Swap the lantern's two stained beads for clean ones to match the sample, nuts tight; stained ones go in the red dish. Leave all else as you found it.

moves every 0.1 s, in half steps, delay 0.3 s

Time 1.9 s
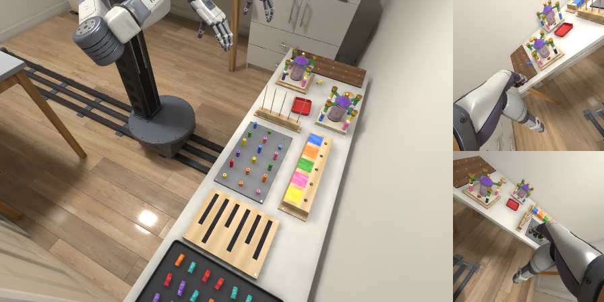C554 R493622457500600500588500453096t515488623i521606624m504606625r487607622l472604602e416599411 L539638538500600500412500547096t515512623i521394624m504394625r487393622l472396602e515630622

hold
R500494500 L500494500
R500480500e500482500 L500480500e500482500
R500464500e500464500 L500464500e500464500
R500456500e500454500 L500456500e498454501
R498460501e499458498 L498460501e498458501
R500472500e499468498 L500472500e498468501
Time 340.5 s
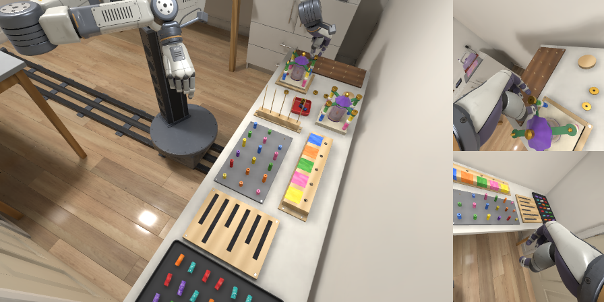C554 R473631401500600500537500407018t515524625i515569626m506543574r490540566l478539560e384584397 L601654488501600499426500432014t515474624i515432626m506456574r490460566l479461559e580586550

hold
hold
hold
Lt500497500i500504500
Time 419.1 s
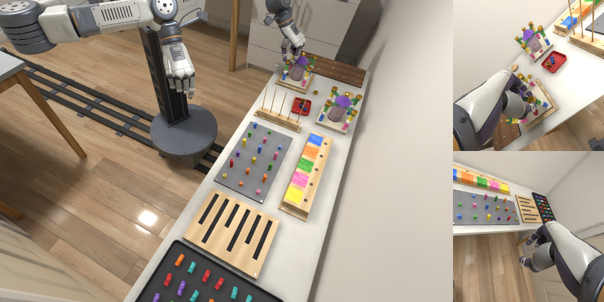C554 R473631401501600500537500407018t515524625i515569626m506543574r490540566l478539560e384583397 L570654479500600501430500572007t515469624i516439626m507456564r490459557l478459552e576583574

L501500502500574500500
L501500502498570501500
L501500502498568501500
L502500499500570500500
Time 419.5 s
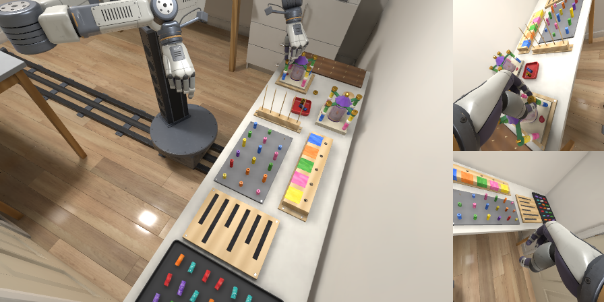C554 R473631401501600500537500407018t515524625i515569626m506543574r490540566l478539560e384583397 L570654479501600501483499599007t516469624i516439626m507455563r490458556l478459551e572586582

L502500499502574499500
L500500500500578500500
L500500500500588500500t499484494r500499500
L500500500500600500500
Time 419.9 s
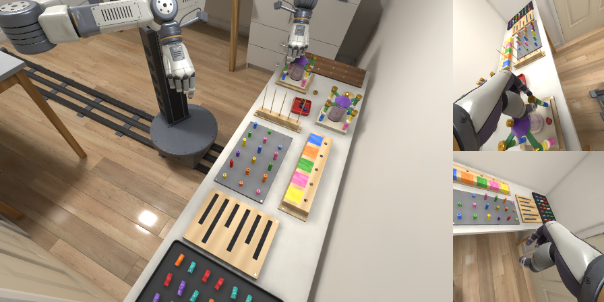C554 R473631401501600500537500407018t515524625i515569626m506543574r490540566l478539560e384583397 L570654479500600500532500595007t518469624i516439626m507455563r490458556l478459551e574585579

L500500500500606500500
L500500500503606500500e519496404
L500500500502608499500
L500500500502610499500e507490398
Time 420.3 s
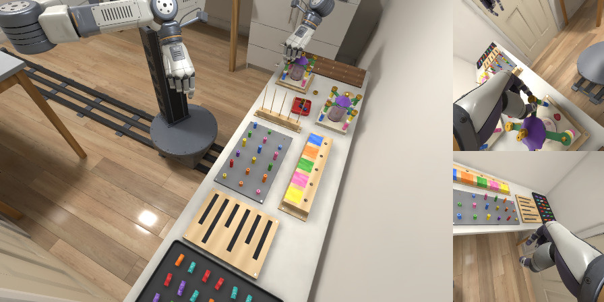C554 R473631401500600500537500407018t515524625i515569626m506543574r490540566l478539560e384583397 L570654479500600499584500554007t518469624i516439626m507455563r490457556l478458551e578585566

L501500502502608499500
L501498502503608498500
L501500502503608498500e494492421
L503500500503606498500
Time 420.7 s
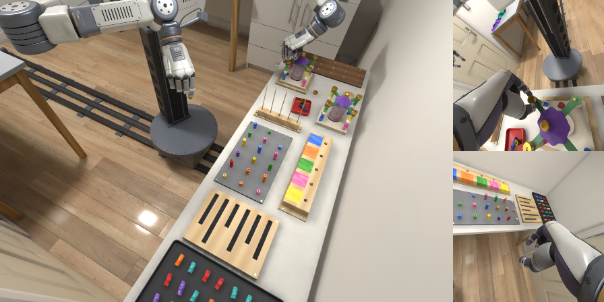C554 R473631401500600500537500407018t515524625i515569626m506543574r490540566l478539560e384584397 L570654479500600498598500480007t517469624i516439626m507455563r490457556l478458551e580584546

L503500500503594498500t498484495e490484442
L502500499503578498500
L502498499502550496500
L502498499500522497500
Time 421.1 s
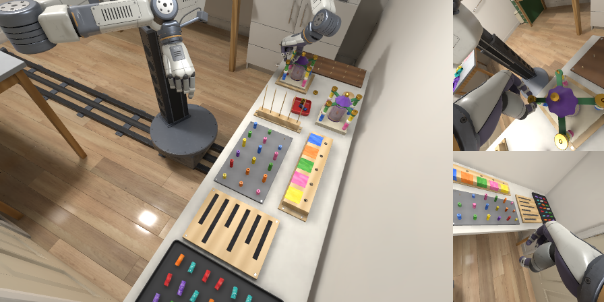C554 R473631401500600500537500407018t515524625i515569626m506543574r490540566l478539560e384583397 L570654479499600499560500420007t516469624i516439626m507455563r490457556l478458551e579583533

hold
Lt501484495
hold
Lt501490497i501512496
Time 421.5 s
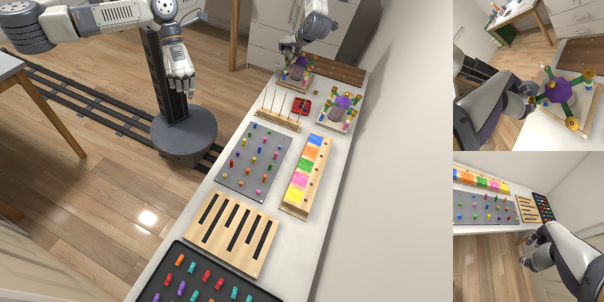C554 R473631401500600500537500407018t515524625i515569626m506543574r490540566l478539560e384583397 L570654479500600500541500409007t515469624i516439626m507455563r490457556l478458551e578582530

L502500499500494500500t500498499i500503499
L502500499500482500500t500502500i500499500
L500498500500464500500t500504500i500497500
L500496500500444500500t500505500i500494499m500500501r500500501l500500501
L500498500500416500500m500501505r500503503e506502541
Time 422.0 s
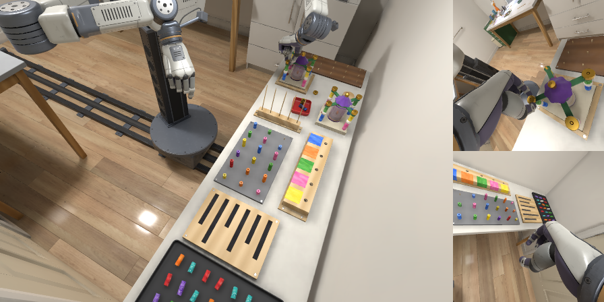C554 R473631401501600500537500407018t515524625i515569626m506543574r490540566l478539560e384583397 L570654479500600500544500410008t515469624i516437626m507455563r490457556l478458551e578582530

L501498502500396500500i499497500m500501506r500502506l501502505
L501496502500388500500m500500506r500500505l501501503
L500496503500386500500i499501500m499500506r500500503l500501502e505504590
L500498503500386500500t501500501m500500502r500500502l501502503
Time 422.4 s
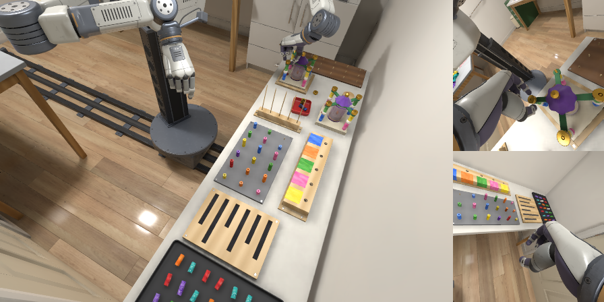C554 R473631401501600500537500407018t515524625i515569626m506543574r490540566l478539560e384584397 L570654478500600500580500440015t514474624i516432625m507456566r490459558l478459552e579583538

L498496501498386501500m500500502r500500502
L498498501498386501500m500500502r500500502e485504611
L500500500497388500500r500500502l500500501
L500500500497396500500l500499501
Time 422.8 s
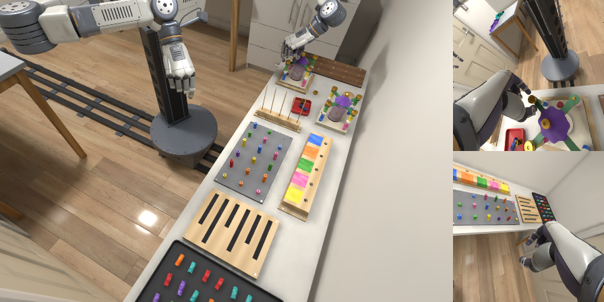C554 R473631401501600500537500407018t515524625i515569626m506543574r490540566l478539560e384583397 L570653479501600501598499518016t515475624i515432625m506456571r490459563l479461557e579585558

L498500501499406498500m500500501r500500502
L498500501500414500500r500501501l500499501e480502556
L497500500498422501500
L497500500498426501500
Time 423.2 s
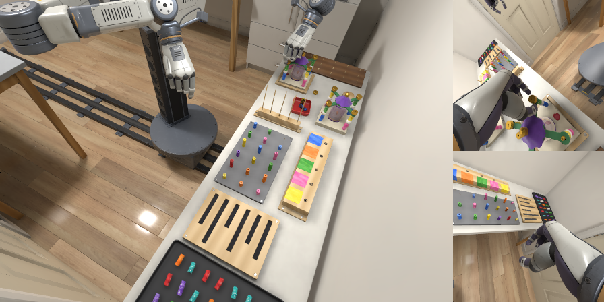C554 R473631401501600500537500407018t515524625i515569626m506543574r490540566l478539560e384583397 L570653479500600500557499582015t515475625i515432625m506456573r490459565l479461559e575586576

L497500500500426500500
L500500500500426500500
L502500499500426500500
L502500499500422500500
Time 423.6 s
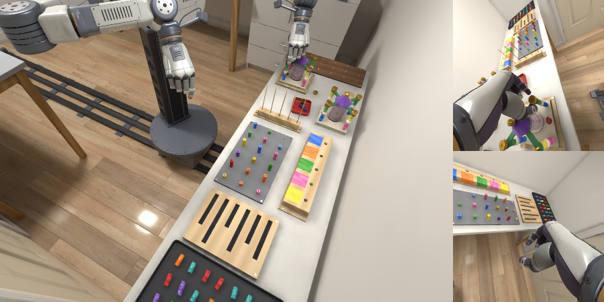C554 R473631401501600500537500407018t515524625i515569626m506543574r490540566l478539560e384583397 L570653479500600500505500600015t515475625i515432625m506456574r490460566l479461560e572586583

L500500497500414500500
L502500499499408498500
L502500499500398500500
L502502499500390500500
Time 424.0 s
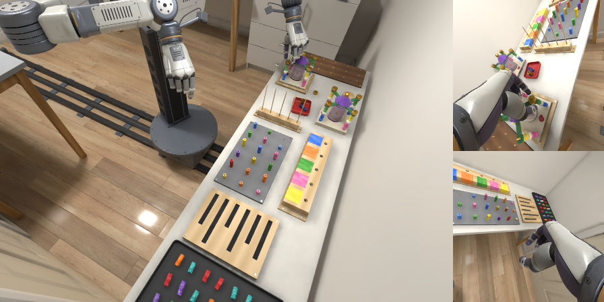C554 R473631401500600500537500407018t515524625i515569626m506543574r490540566l478539560e384583397 L570653479500600500452499588015t515475625i515432625m506456574r490460566l479461560e574586579

L500502497502386499500
L500504497503386500500e514494372
L500504500503384500500
L500502500503388500500e499502402
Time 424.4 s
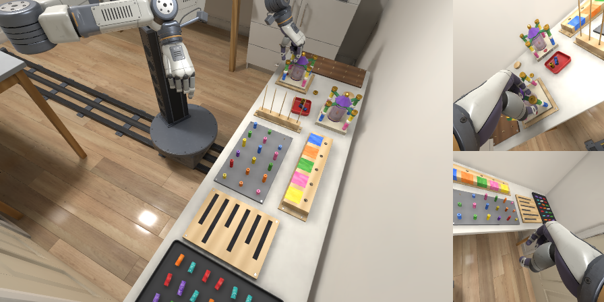C554 R473631401500600500537500407018t515524625i515569626m506543574r490540566l478539560e384583397 L570653479500600499405500532015t515475625i515432625m506456574r490460566l479461560e579586559

L498502501503406500500e494486421
L498502501503428500500e492472441
L500502500503460500500
L500500500501484502500
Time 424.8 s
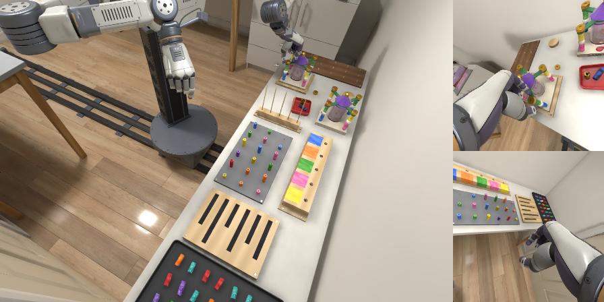C554 R473631401500600500537500407018t515524625i515569626m506543574r490540566l478539560e384583397 L570654478500600499411500455015t515475625i515432625m506456574r490460566l479461560e579585538

hold
L501500502500500500500
hold
Lt500494500i500505500
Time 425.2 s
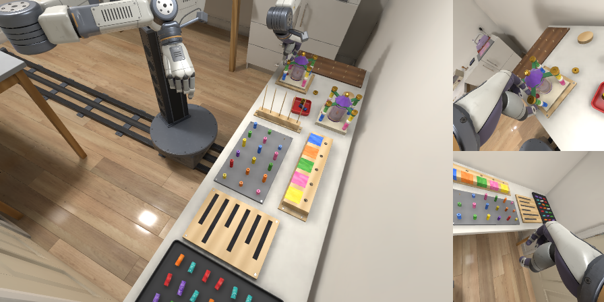C554 R473631401500600500537500407018t515524625i515569626m506543574r490540566l478539560e384583397 L570654479500600500425500434015t515475625i515432625m506456574r490460566l479461560e579582534

hold
Lt500494500i501505500
Lt500498499i500501499
Lt500493498i501506498m500500499r500500499l500500499
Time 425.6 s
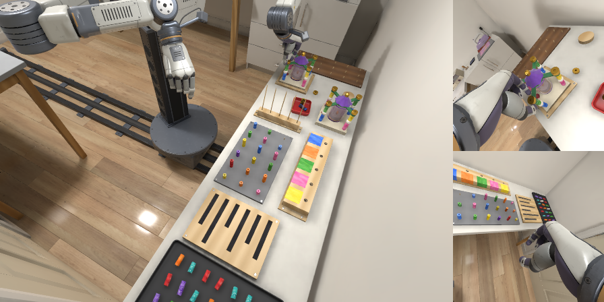C554 R473631401501600500537500407018t515524625i515569626m506543574r490540566l478539560e384583397 L570654479500600500425500434010t515471625i515435626m506456574r490460566l479461560e579582534

Lt501487496i502511497m500500497r500500497l501500497
L500500500t501482494i502515495
Lm500500497r500500497l501499497
L500500500500512500500i502515495m500500497r500500497l501500498e501488507
L500500500500534500500m500500497l500500498
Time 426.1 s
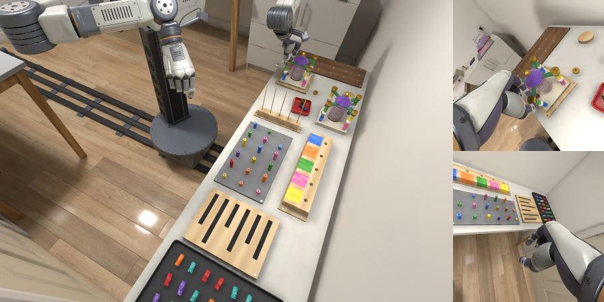C554 R473631401500600500537500407018t515524625i515569626m506543574r490540566l478539560e384583397 L570654479500600500425500434007t515469624i516438625m507456571r490460563l479461557e579582534

L500500500500562500500m500500497r500500497l500500498
L501500502500586500500m500500497l500500498
L501500502500600500500m500500497r500499497l500499498e504492580
L501500502500604500500
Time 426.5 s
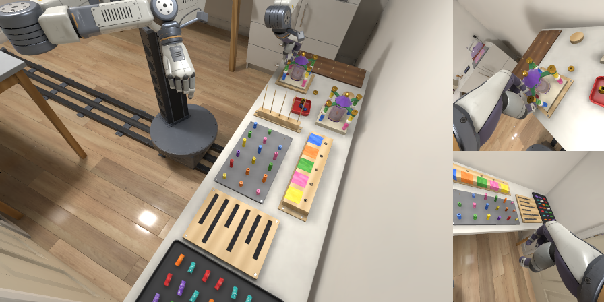C554 R473631401501600500537500407018t515524625i515569626m506543574r490540566l478539560e384583397 L570654478500600500412500453006t515468624i515438625m507456568r490460560l479460555e579581538

L500500500498606501500m500500497r500499498l500499498
L500500500498608501500e485514621
L498500501498606501500
L500500500498602501500m500499499r500499499l500499499
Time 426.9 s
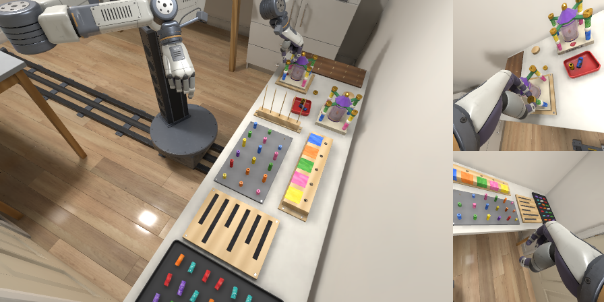C554 R473631401501600500537500407018t515524625i515569626m506543574r490540566l478539560e384583397 L570654478500600501403500525006t516469624i515438625m507456565r490459558l479459552e579581557

L501500502497596500500
L501500502497588500500
L501500502498580501500r499498499
L503500500500574503500
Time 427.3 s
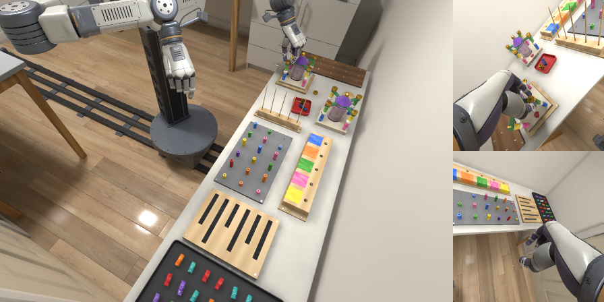C554 R473631401501600500537500407018t515524625i515569626m506543574r490540566l478539560e384583397 L570654479500600501445499583006t516468624i515438625m507455563r490459556l478458551e574585578

L502500499498572501500
L502500499500570500500
L503500500500570500500
L502500499500574503500
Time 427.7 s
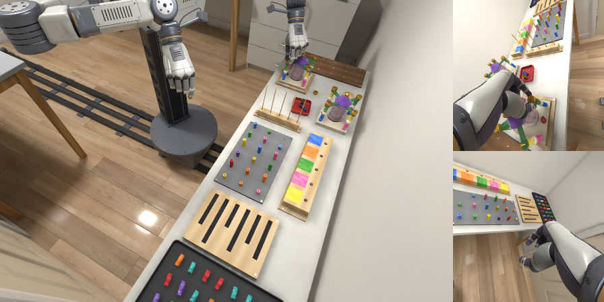C554 R473631401501600500537500407018t515524625i515569626m506543574r490540566l478539560e384583397 L570654479501600500503500600007t516468624i515438625m507455563r490457556l478458551e572586583

L502500499500578503500
L502500499501590502500
L502500499501600502500
L502500499501606502500
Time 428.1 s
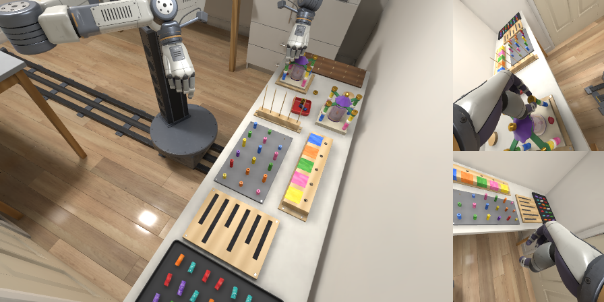C554 R473631401501600500537500407018t515524625i515569626m506543574r490540566l478539560e384583397 L570654479501600500548500588006t516468624i515438625m507455563r490457556l478458551e575585577

L502500499501606502500e518494402
L502500499501606502500t499485495i503516494
L500500497503606500500
L500500497503606500500e501492403
